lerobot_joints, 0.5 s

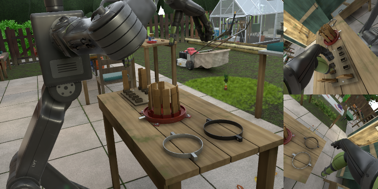R joints 114 84 -79 127 -93 89 -137, 378 -330 1187, 0 0 -100, 100 0 0, 96, tips 15 -12 123, 21 106 124, 4 106 125, -13 107 122, -28 104 102. L joints 54 74 -55 71 122 -87 -91, 419 453 967, 0 -6 -100, -12 99 -6, 17, tips 15 -31 124, 24 -63 125, 6 -63 125, -10 -40 66, -21 -39 59. Torso joints 467. Base. Camera -54 -1004 1286, 34 88 -32, 92 -38 -8
{"right_j1.pos": 113.6, "right_j2.pos": 83.8, "right_j3.pos": -78.9, "right_j4.pos": 127.3, "right_j5.pos": -92.5, "right_j6.pos": 89.1, "right_j7.pos": -136.6, "right_grip.pos": 100, "right_thumb_x.pos": 15.0, "right_thumb_y.pos": -12.0, "right_thumb_z.pos": 123.1, "right_index_x.pos": 21.1, "right_index_y.pos": 105.6, "right_index_z.pos": 124.2, "right_middle_x.pos": 4.0, "right_middle_y.pos": 106.3, "right_middle_z.pos": 125.3, "right_ring_x.pos": -12.5, "right_ring_y.pos": 106.7, "right_ring_z.pos": 121.6, "right_little_x.pos": -28.1, "right_little_y.pos": 104.4, "right_little_z.pos": 102.2, "left_j1.pos": 53.8, "left_j2.pos": 74.0, "left_j3.pos": -54.6, "left_j4.pos": 70.7, "left_j5.pos": 121.6, "left_j6.pos": -87.2, "left_j7.pos": -91.0, "left_grip.pos": 17, "left_thumb_x.pos": 14.5, "left_thumb_y.pos": -31.0, "left_thumb_z.pos": 124.3, "left_index_x.pos": 23.7, "left_index_y.pos": -62.6, "left_index_z.pos": 125.3, "left_middle_x.pos": 6.0, "left_middle_y.pos": -62.8, "left_middle_z.pos": 125.4, "left_ring_x.pos": -9.7, "left_ring_y.pos": -40.2, "left_ring_z.pos": 66.0, "left_little_x.pos": -21.5, "left_little_y.pos": -39.0, "left_little_z.pos": 59.3, "t1.pos": 467.2, "forward.pos": 0.0, "left.pos": 0.0, "turn_left.pos": 0.0}

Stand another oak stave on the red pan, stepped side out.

{"right_j1.pos": 113.6, "right_j2.pos": 83.9, "right_j3.pos": -78.9, "right_j4.pos": 127.4, "right_j5.pos": -92.5, "right_j6.pos": 89.2, "right_j7.pos": -136.6, "right_grip.pos": 100, "right_thumb_x.pos": 14.9, "right_thumb_y.pos": -12.0, "right_thumb_z.pos": 123.1, "right_index_x.pos": 21.1, "right_index_y.pos": 105.6, "right_index_z.pos": 124.3, "right_middle_x.pos": 3.9, "right_middle_y.pos": 106.3, "right_middle_z.pos": 125.3, "right_ring_x.pos": -12.6, "right_ring_y.pos": 106.7, "right_ring_z.pos": 121.6, "right_little_x.pos": -28.2, "right_little_y.pos": 104.3, "right_little_z.pos": 102.2, "left_j1.pos": 55.4, "left_j2.pos": 65.0, "left_j3.pos": -55.9, "left_j4.pos": 48.5, "left_j5.pos": 115.5, "left_j6.pos": -96.9, "left_j7.pos": -110.4, "left_grip.pos": 18, "left_thumb_x.pos": 14.5, "left_thumb_y.pos": -30.8, "left_thumb_z.pos": 124.3, "left_index_x.pos": 23.7, "left_index_y.pos": -62.4, "left_index_z.pos": 124.9, "left_middle_x.pos": 6.0, "left_middle_y.pos": -63.3, "left_middle_z.pos": 125.4, "left_ring_x.pos": -9.7, "left_ring_y.pos": -40.3, "left_ring_z.pos": 65.6, "left_little_x.pos": -21.3, "left_little_y.pos": -39.0, "left_little_z.pos": 59.3, "t1.pos": 467.4, "forward.pos": 0.0, "left.pos": 0.0, "turn_left.pos": 0.0}
